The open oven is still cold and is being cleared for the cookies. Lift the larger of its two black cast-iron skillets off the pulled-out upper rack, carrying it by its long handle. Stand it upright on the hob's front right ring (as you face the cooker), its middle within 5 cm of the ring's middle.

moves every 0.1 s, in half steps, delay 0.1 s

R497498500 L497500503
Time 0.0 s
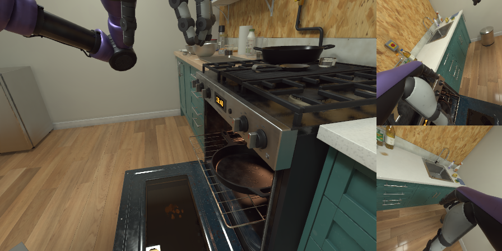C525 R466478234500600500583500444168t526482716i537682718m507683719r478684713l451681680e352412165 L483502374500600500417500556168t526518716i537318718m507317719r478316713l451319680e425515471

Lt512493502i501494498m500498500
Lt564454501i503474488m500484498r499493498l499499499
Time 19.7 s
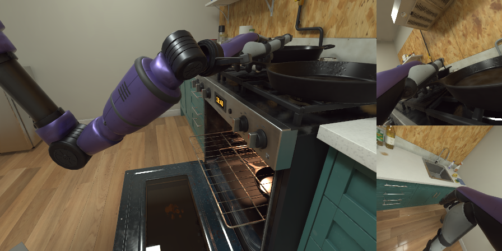C525 R466479234500600500583500444168t526481716i537682718m507683719r478684713l451681680e352412165 L562540415559573534459563434000t611332639i540368682m508361693r478376680l445382659e403579388

L484508499492498531500i501494501l500501500
L489504500496498524500i500502499m500498500l501503499e552474484
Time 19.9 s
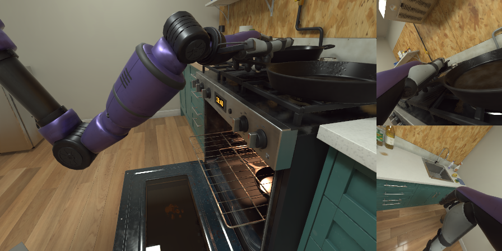C525 R466479234500600500583500444168t526481716i537682718m507683719r478684713l451681680e352412165 L560541414549581531453555431000t612333639i540355685m508354695r477367684l444377660e410577384

L492498500497498514500i500504499r500498501
L494490500
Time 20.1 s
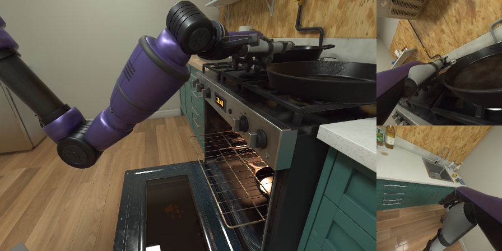C525 R466478234500600500583500444168t526481716i537682718m507683719r478684713l451681680e352412165 L558541414542585531449550430000t612333639i540358684m508353694r477363685l445380660e415574383

L496482501
L494466506i500501500
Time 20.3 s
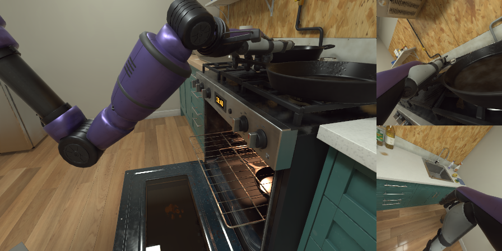C525 R466479234500600500583500444168t526481716i537682718m507683719r478684713l451681680e352412165 L558540414542586530449550430000t612333639i540359684m508353694r477363685l445380660e416574383

L492442509
L486420506
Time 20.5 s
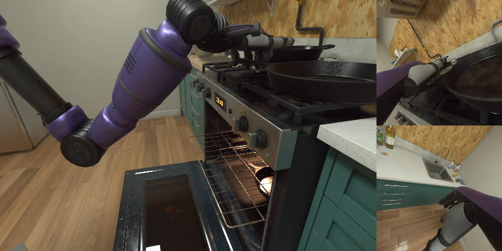C525 R467479234500600500583500444168t526481716i537682718m507683719r478684713l451681680e352412165 L557535415542586530449549430000t612333640i540359684m508353694r477363685l444379660e419572382

L477410497l500501499e555468492
L466418489e547472490
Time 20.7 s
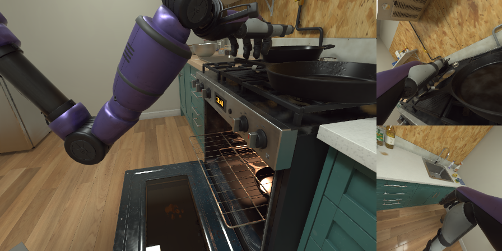C525 R466478234500600500583500444168t526481716i537682718m507683719r478684713l451681680e352412165 L555525414542586530449550430000t612333639i540359684m508353694r477363685l445380659e424569382

L447434477e528482480
L433442465e515490473
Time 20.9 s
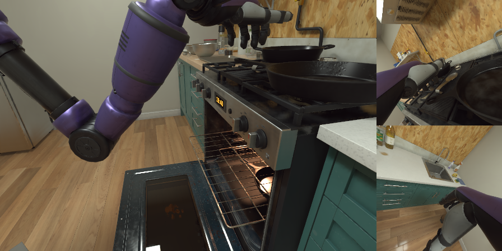C525 R466479234500600500583500444168t526481716i537682718m507683719r478684713l451681680e352412165 L552520413542585530449550430000t612333639i540359684m508353694r477363685l444380659e426568382

L427450460e511494469
L434460461e512492462
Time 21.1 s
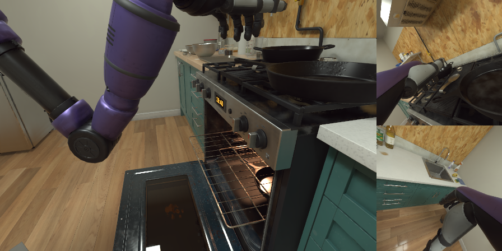C525 R466478234500600500583500444168t526481716i537682718m507683719r478684713l451681680e352412165 L542512408543585531450551430000t612333639i540359684m508353694r477363685l444380659e426568379

L454474472e511492440
L473484485e509492431
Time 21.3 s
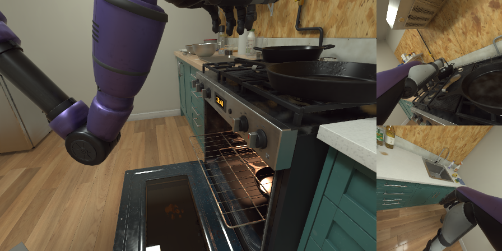C525 R466478234500600500583500444168t526481716i537682718m507683719r478684713l451681680e352412165 L537509404544585531450551430000t612333639i540359684m508353694r477363685l444380659e426568374

L487492493e509492450
hold
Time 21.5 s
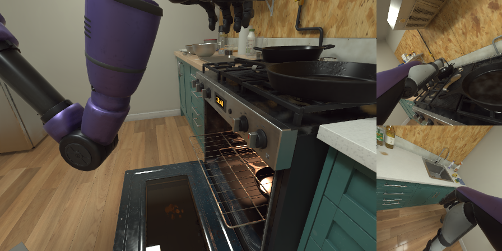C525 R466479234500600500583500444168t526481716i537682718m507683719r478684713l451681680e352412165 L536508403543585530449550430000t612333639i540359684m508353694r477363685l444380659e426568371

hold
hold
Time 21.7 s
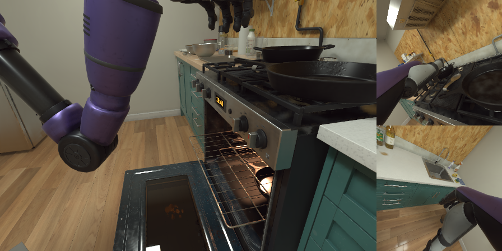C525 R466478234500600500583500444168t526481716i537682718m507683719r478684713l451681680e352412165 L535508403542585530449550430000t612333639i540359684m508353694r477363685l444380659e427567369

hold
hold
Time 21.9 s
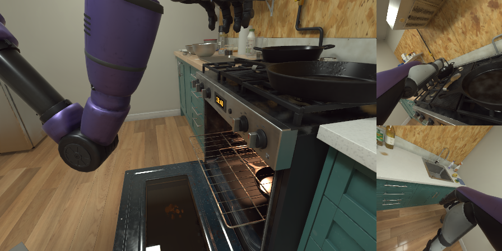C525 R466478234500600500583500444168t526481716i537682718m507683719r478684713l451681680e352412165 L536509403542586530449550430000t612333639i540359684m508353694r477363685l444380659e427567369

L496500504
L496504507
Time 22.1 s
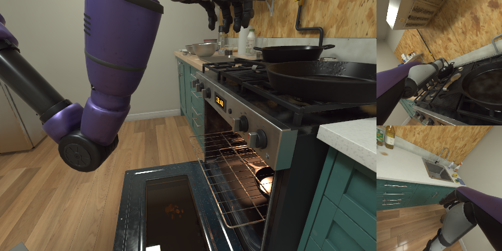C525 R466478234500600500583500444168t526481716i537682718m507683719r478684713l451681680e352412165 L535509403542586530449550430000t612333639i540359684m508353694r477363685l444380659e427567369

L496506507
L497504506
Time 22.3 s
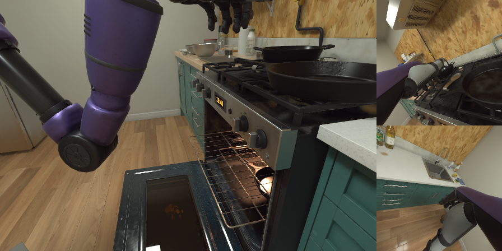C525 R466478234500600500583500444168t526481716i537682718m507683719r478684713l451681680e352412165 L535509404542586530449550430000t612333639i540359684m508353694r477363685l444380659e427567369

hold
hold
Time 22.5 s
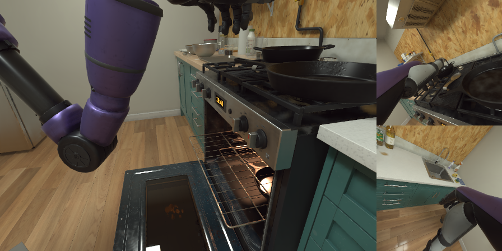C525 R466478234500600500583500444168t526481716i537682718m507683719r478684713l451681680e352412165 L535510405542586530449550430000t612333639i540359684m508353694r477363685l444380659e426568369

hold
hold
